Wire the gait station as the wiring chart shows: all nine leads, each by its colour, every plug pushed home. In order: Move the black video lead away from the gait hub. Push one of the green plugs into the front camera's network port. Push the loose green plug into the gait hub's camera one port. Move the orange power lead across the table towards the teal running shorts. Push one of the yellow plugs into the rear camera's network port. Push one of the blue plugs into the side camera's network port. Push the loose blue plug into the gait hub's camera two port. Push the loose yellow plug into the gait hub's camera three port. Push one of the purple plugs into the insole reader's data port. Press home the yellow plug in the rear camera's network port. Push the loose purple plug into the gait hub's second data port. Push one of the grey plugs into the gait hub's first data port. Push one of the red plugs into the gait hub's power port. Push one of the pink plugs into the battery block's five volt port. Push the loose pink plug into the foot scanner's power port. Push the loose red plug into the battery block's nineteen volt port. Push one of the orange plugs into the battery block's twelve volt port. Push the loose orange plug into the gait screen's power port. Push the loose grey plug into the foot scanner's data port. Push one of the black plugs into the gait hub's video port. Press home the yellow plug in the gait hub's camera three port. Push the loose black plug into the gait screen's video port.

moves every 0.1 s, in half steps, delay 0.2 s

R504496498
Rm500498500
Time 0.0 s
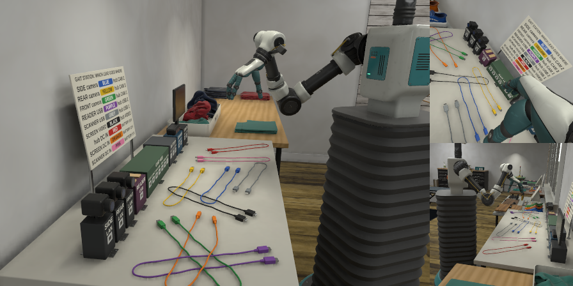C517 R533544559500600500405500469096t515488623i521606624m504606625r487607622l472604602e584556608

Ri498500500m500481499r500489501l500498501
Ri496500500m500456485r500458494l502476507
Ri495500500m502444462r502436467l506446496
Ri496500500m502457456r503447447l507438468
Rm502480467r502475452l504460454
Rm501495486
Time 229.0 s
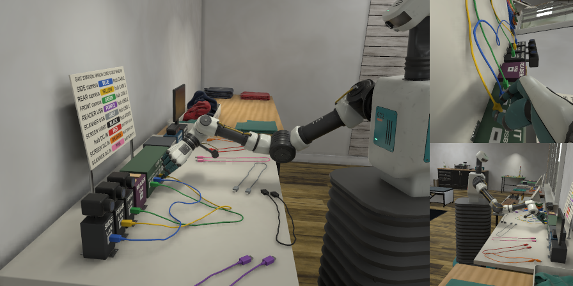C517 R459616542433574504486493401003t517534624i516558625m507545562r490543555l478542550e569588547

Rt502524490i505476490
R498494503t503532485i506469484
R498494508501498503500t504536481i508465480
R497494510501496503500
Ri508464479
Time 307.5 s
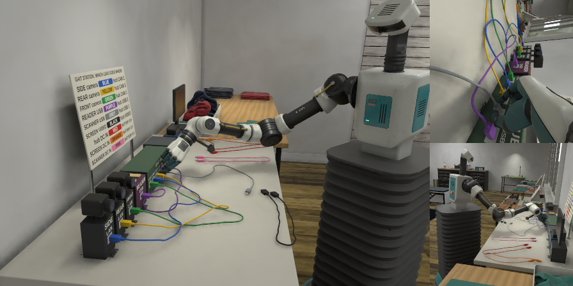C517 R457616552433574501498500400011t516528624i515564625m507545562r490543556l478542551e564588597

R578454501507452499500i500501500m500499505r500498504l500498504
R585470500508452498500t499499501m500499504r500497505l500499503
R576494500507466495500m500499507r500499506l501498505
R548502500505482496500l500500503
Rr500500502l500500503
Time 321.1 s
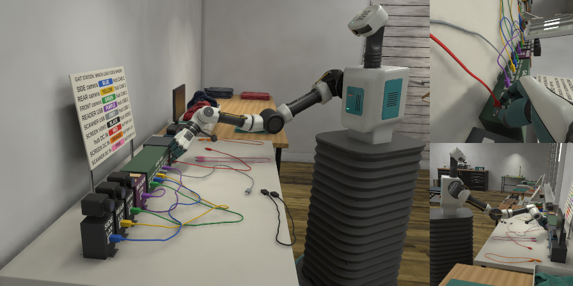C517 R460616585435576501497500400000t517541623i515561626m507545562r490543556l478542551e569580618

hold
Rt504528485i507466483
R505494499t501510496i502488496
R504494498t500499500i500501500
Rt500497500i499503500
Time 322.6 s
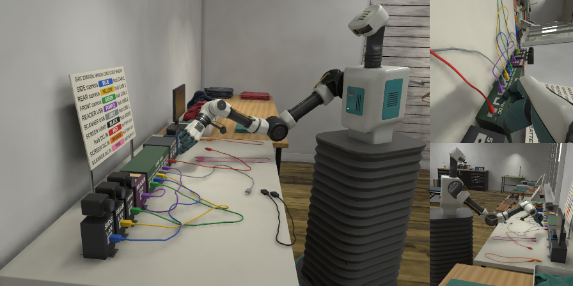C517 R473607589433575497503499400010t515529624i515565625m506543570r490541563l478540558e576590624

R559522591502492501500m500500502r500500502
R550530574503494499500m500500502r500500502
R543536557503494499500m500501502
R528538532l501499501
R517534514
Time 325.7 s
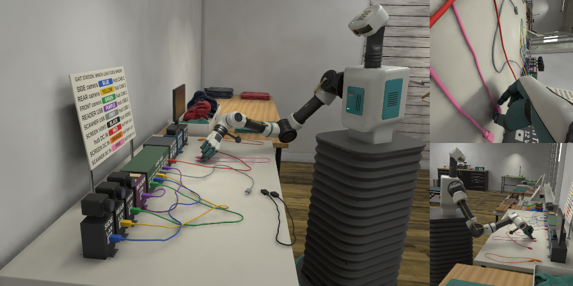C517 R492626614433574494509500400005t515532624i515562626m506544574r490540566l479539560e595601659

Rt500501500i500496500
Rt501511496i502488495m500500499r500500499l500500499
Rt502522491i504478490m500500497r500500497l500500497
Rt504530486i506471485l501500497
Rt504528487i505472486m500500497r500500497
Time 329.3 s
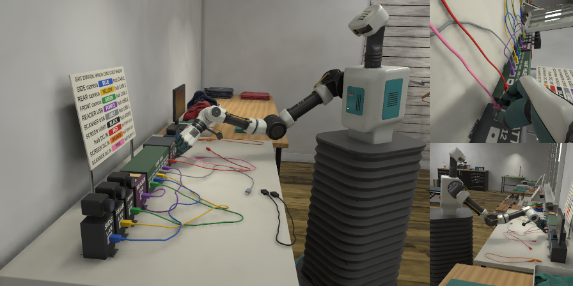C517 R465616600434575507490500400001t517536625i516557625m507545562r490543556l478542551e575589629

Rt502524490i505477490
R499496502t503534482i505466481
R501496503t504539478i504461475
Rt505539478
hold
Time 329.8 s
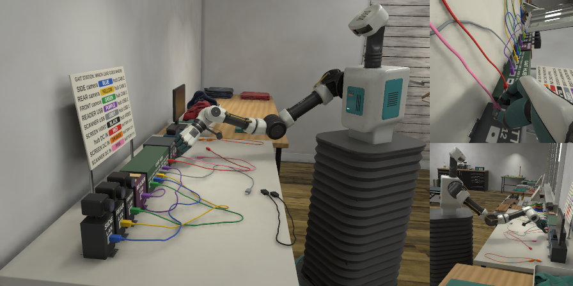C517 R465616600434575507490500400000t516537624i516557625m507545563r490543556l478542551e575589629

hold
R499494506
R498494508500498500500
hold
hold
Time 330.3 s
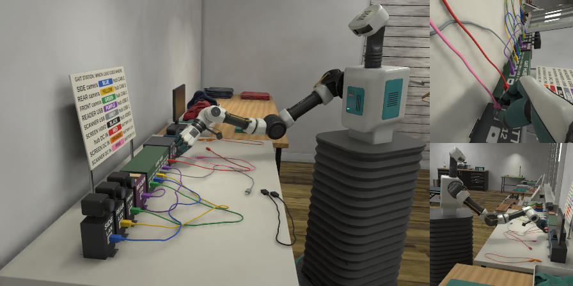C517 R465616601434575506491500400000t516538624i516558626m507545563r490543556l478542551e574589630

R494496506501498503500
R487496506
R483496509502498501500
R481496510502498501500
R481496510501498503500t503537479i509460475
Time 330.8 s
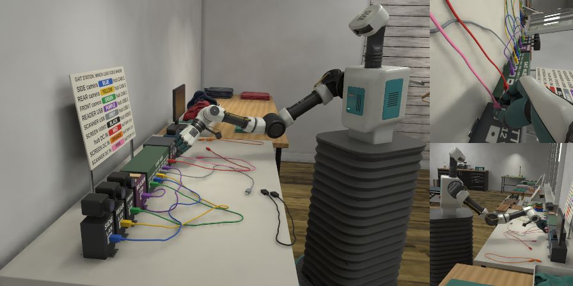C517 R464616601434575504493500400000t517538624i516558626m507545563r490543556l478542551e573587630

R482498511501498503500
R485496510501496503500
R484496512501492503500
hold
hold
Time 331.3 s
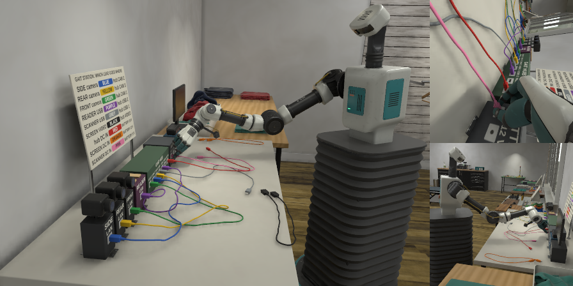C517 R462616601434575502497499400000t518539623i516558626m507545563r490543556l478542551e571584629

hold
R500496504
R511496501
R511496501
hold
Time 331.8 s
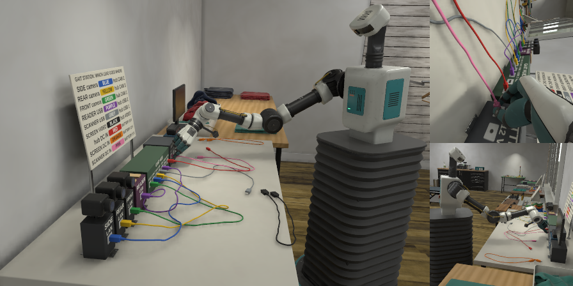C517 R463616602434575500500499400000t518540623i516559626m507545563r490543556l478542551e570583630

Rt504536479
hold
R504494500t504529485i507467483
Rt501510496i502488496
R503494499t500499500i500501500
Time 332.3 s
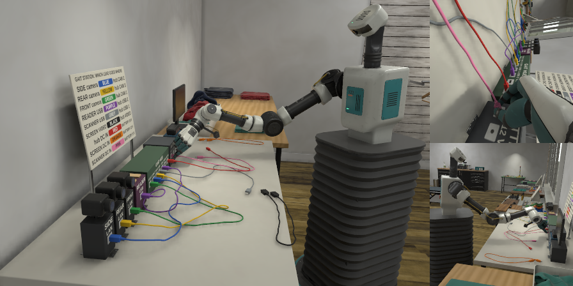C517 R463616602434575500499500400000t516539623i516559626m507545563r490543556l478542551e572586631

Rt500497500i500503500
R504492498t500496500i499505500
R505490499t499492500i499505499m500498503r500499504l500499504
R508488498t499493501i499503499m500499504l500499503
R522474498500498500500i500500499m500499507r500498507l501498506
R537458503i500499500m500500504r500499504l500499503
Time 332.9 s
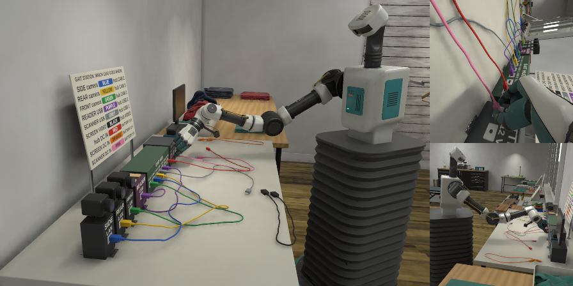C517 R463615602433575500499500400005t516534623i515565626m507545564r490542556l478541551e572586631

R560454525499496502500l500500503
R576464548497492501500i500499500m499500502r500500502l500500502
R578490577497492501500
R569512592m500500502r500500502l500500502
R556532587503498499500m500500502r500500502l500500501
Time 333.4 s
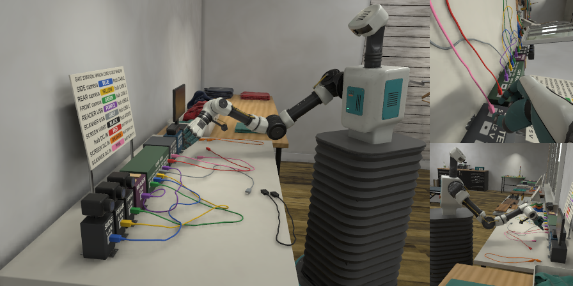C517 R475607606433574498502499400010t515529624i515565625m507544570r490541563l478540557e579593643

R546540568m500500502l501500501
R533544539m500500502
R521540516m500500502
R510524503
hold
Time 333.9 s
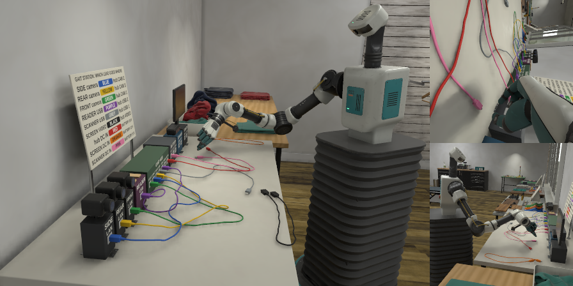C517 R489617626433574497505500400010t515529624i515565625m506543573r490541565l479540559e594594670

hold
hold
R507504499500496500500
R510512499500492500500
R510520499500490500500
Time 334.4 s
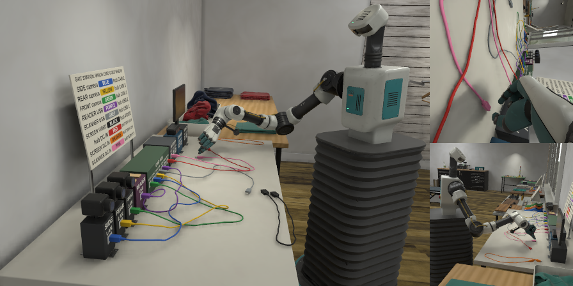C517 R489619626433574497505500400010t515529624i515565625m506543574r490541565l479540559e594594670

R508520498500492500500
R507520499
R505516499
hold
hold
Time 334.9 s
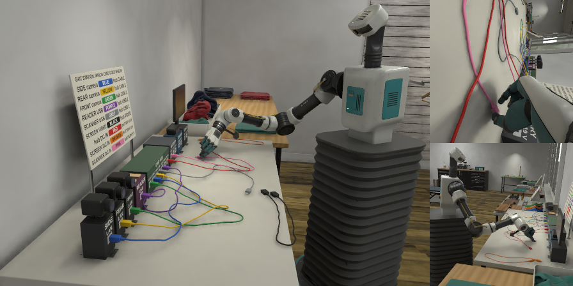C517 R491625626434574493511500401010t515529624i515565625m506543574r490541565l479540559e595595670

hold
R501498498t500505500i500496500
hold
R503498499i500496500
R503498499t501505500i501495500
Ri501495500
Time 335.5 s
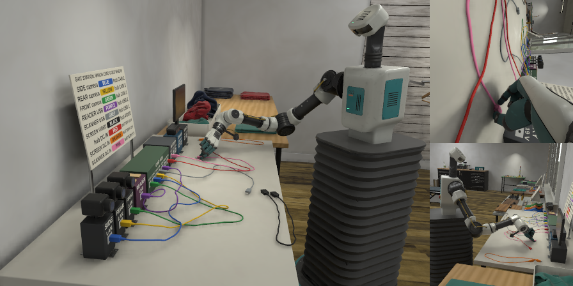C517 R491626626433574493511500401004t515533624i515562625m506543574r490541565l479540559e595595670

Rt500505500i501494500
Rt500501499i500498499
Rt501511496i502488496m500500499r500500499l500500499
Rt503522491i504478490m500500497r500500497l500500497
Rt504529487i506471486
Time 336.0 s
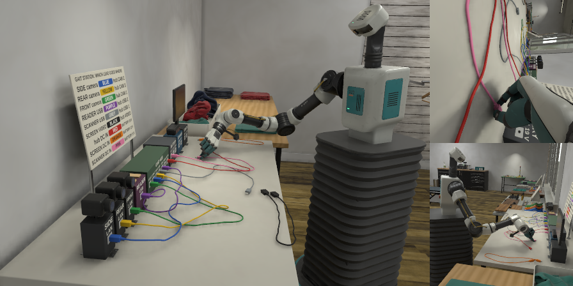C517 R491626626433574492511500401000t515536624i516560626m506543574r490541565l479540559e595595670

R502484501m500500497r500500497
R502456501500502500500m500500497r500500497l501501498
R497432517500506500500t503524490i505475489m500500497l501501498
R490426545501510498500t501516494i503483493m500500497r500500497l500501498
R482440575502514497500t501511496i502487495m500500497r500500497l500500498
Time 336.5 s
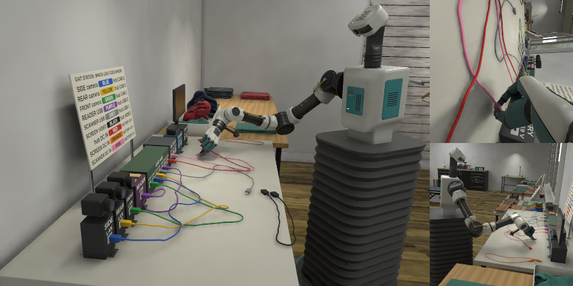C517 R490619627434574494509500400000t515538624i516558625m507544569r490541561l479540555e595592673

R475470596502516497500m500500497l500500498
R464498592503518499500m500500497r499501497l500500498
R454516568500520504500m500500497l500501498
R451520541500518504500t502514496i503485495
R455514518500510504500t502517494i503483493m500501498r500501499l500501499
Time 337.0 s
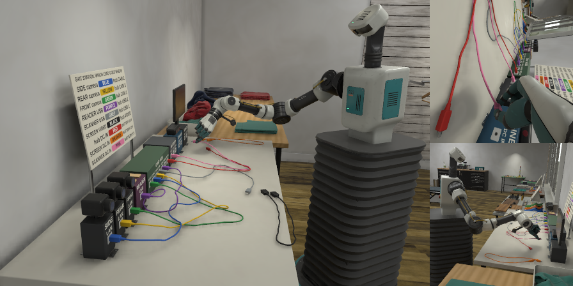C517 R483613648435576504496501400000t515537624i516559625m507544565r490541557l479541552e592583681

R468504504501504503500t502520493i503480492r500502499
R487500499t503522491i504477490
Rt502515494i503484494
Rt501512496i502487496
Ri502487495
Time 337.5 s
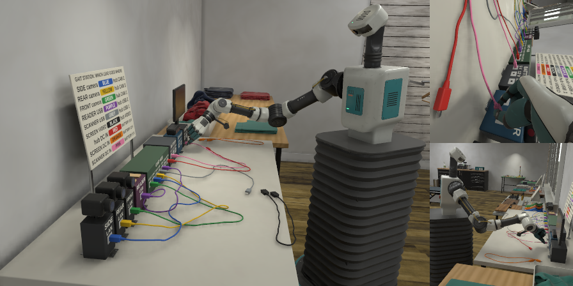C517 R474616652433574507489500401000t515537624i516558625m507545563r490543556l478542551e586584673

hold
hold
R499494502499498497500
R497494505500498496500
R494494503
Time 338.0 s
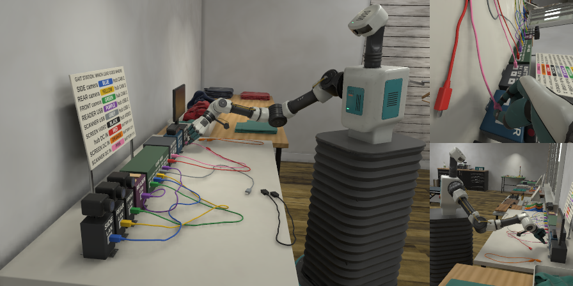C517 R474616652434574508489500401000t515537624i516558625m507545563r490543556l478542551e586584673

R493496501
hold
hold
hold
hold
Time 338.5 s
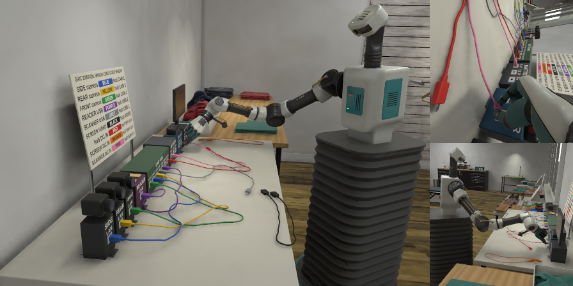C517 R472616653435576507490501401000t515537624i516558625m507545563r490543556l478542551e583583670

R500496500
R496496502
R494496503
R492494502
hold
R497496501t501516494i503484494
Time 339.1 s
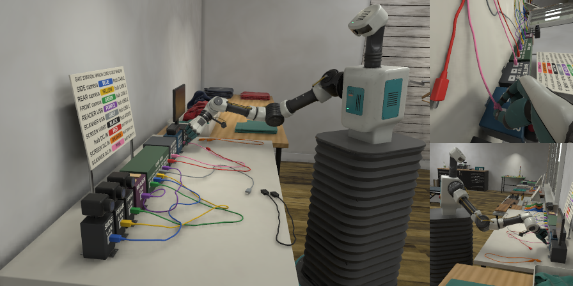C517 R471616653435576507490500401000t515537624i516558625m507545563r490543556l478542551e582583669

Rt501519493i503482493
Rt502521491i504479491
Rt502528487i505473487
Rt504538479i508463478
Rt504538478i508462477
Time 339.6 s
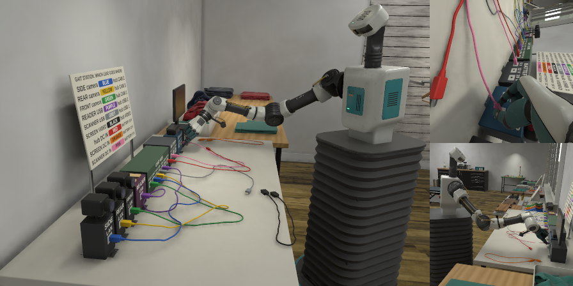C517 R471616654435576507490500401000t516537624i516558625m507545563r490543556l478542551e581582668

hold
Ri508462476
hold
hold
R499496502500498500500
R496496502
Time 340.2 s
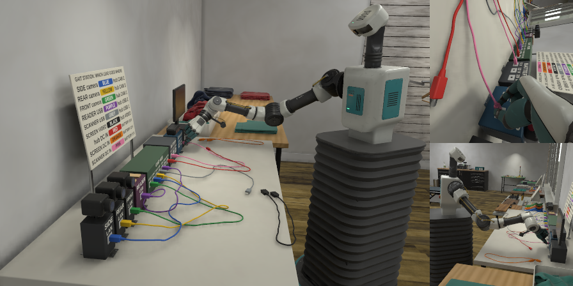C517 R470616654435576507490500401000t516539623i516558625m507545563r490543556l478542551e581582668

R492496502499496502500
R486496504499496502500
R484496504
R482498503502498501500
R481498505502498501500
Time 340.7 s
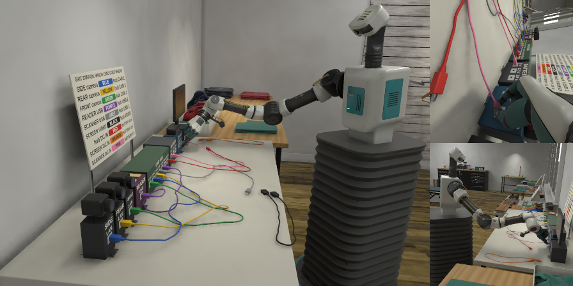C517 R469616654435576504493499400000t516539623i516559625m507545563r490543556l478542551e579581666

R484498504502496501500
R484498507501494503500
R484498507501492503500
hold
hold
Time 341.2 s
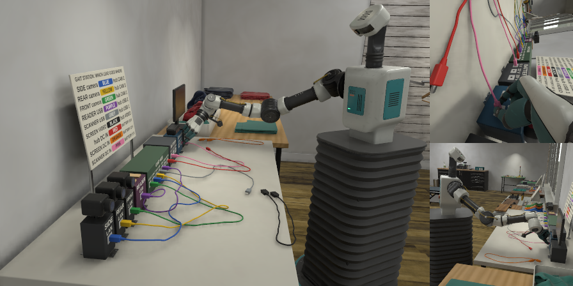C517 R468616655436576501498499400000t518542622i516561625m507545563r490543556l478542551e574577663

hold
R500496500t502532481i508457475
R512494495
R512494495
hold
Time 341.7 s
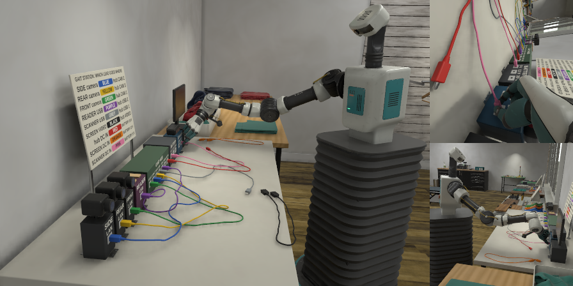C517 R468616655435576500500500400000t518542622i516562626m507545563r490543556l478542551e575577664

Rt503527486i507463482
Rt501520491i505470488m500501498r500501499l500501499
Rt501513495i503480493m500501499
Rt500506498i501494498m499500500r500500499l500500499
R504496498t500501499i500502500m500499501r500499501l500499501
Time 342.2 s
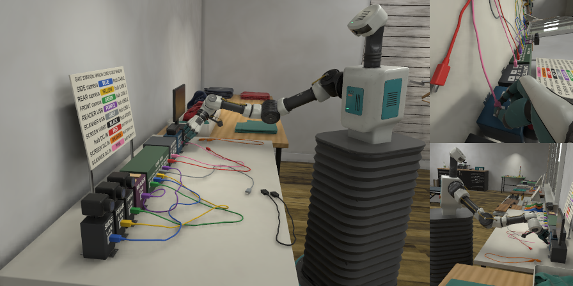C517 R469616654435576501499500400000t517540623i516561626m507545562r490544555l478542551e577578666

R504494498t500499499i500504500
R505492496t500497499i500505499
R506490497
R510488499i500501500
R519478499504504498500i500498500
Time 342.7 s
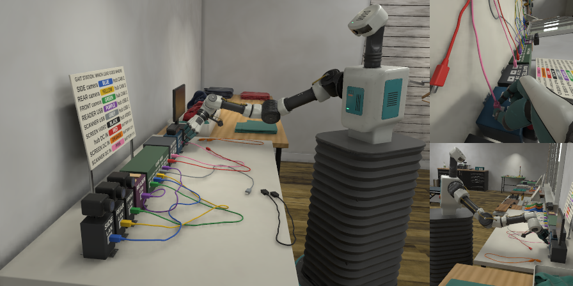C517 R469616654435576501499500400003t517537622i515566626m507545562r490543556l478542551e577578665

R527466497507508495500t500496501m500499503r500499502l501500501
R535460495513518494500t499494502m500499507r500499504l501497503
R539460488517530494500t499494502m500498507l501499503
R542470475519538495500t499496501m500500508r500499506l501498505
R544482463518540497500
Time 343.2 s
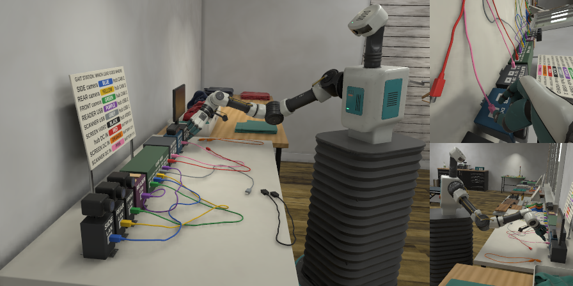C517 R476608654439578516486509401007t516532624i515565625m507543568r490542559l478540554e584582672

R544496451514534496500t499498500m499501504r500499505l500499504
R541504448508526498500r500499503l500500502
R529504466503516499500r500500502l500500502
Rr500500501
hold
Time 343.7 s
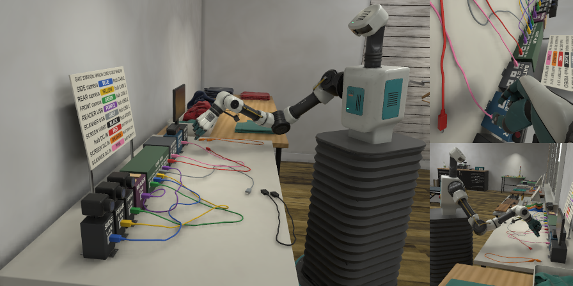C517 R486608644448577538461519410010t515529624i516565625m506543574r490540565l479539559e590594665

hold
R501496498
B497495500
B493487499
B488478498
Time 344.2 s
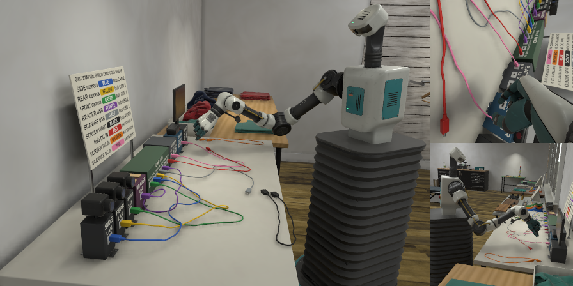C517 R486608644449577539461519410010t515529624i516565625m506543574r490540566l479539559e590594665

R502498508500500500500 B484471497
B482468497
B482468497
B485473497
B489479498
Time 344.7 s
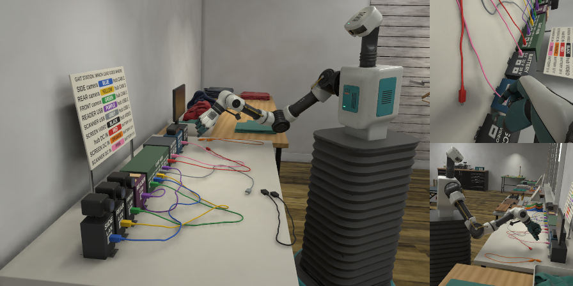C517 R488608662449577539460519410010t515529624i516565625m506543574r490540566l479539559e591593679

B494488499
hold
hold
hold
hold
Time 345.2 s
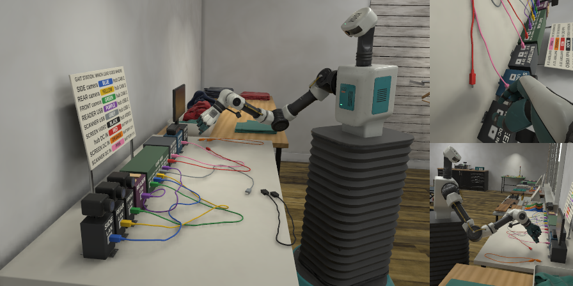C517 R489608670449577539460519410010t515529624i516565625m506543574r490540566l479539559e592594689

hold
hold
hold
R504496498
hold
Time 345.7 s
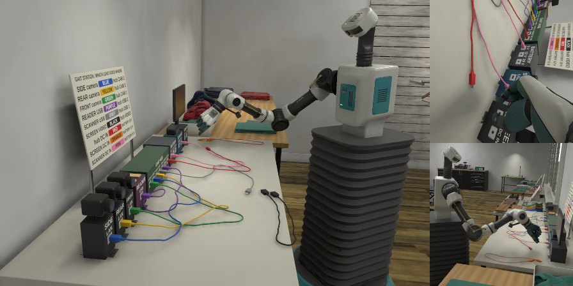C517 R489608670449577539460519410010t515529624i516565625m506543574r490540566l479539559e592594689

hold
R518502480496516502500
R532510461493532508500
R532514456490546513500
R525514464491554516500
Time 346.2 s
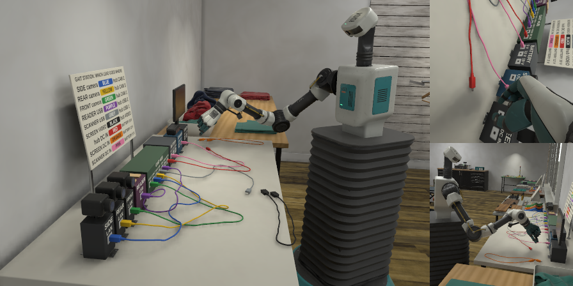C517 R491609668451577542453517413010t515529624i516565625m506543574r490540566l479539559e593595688

R519518471493558517500
R517526475493556517500
R512532479495542513500
R510534487500524509500
R507522492
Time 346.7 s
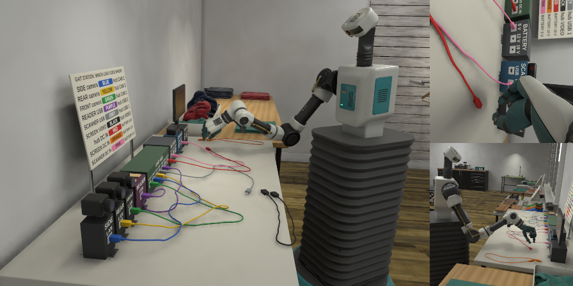C517 R497615660464575555417502444010t515529624i516565625m506543574r490540566l479539559e602608667

hold
R501498498500500500500
hold
R503498499
R505504496
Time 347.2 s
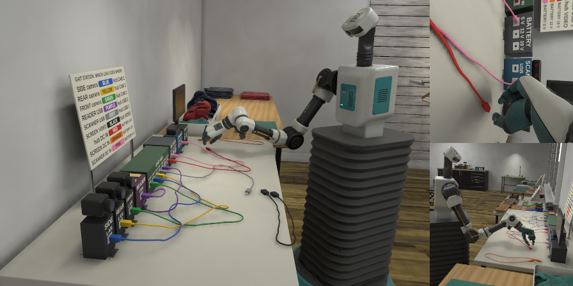C517 R497619659466574558413500450010t515529624i516565625m506543574r490540566l479539559e605611662

R506512494500498500500
R506520494500496500500
R506522494
R505520496
R504514498
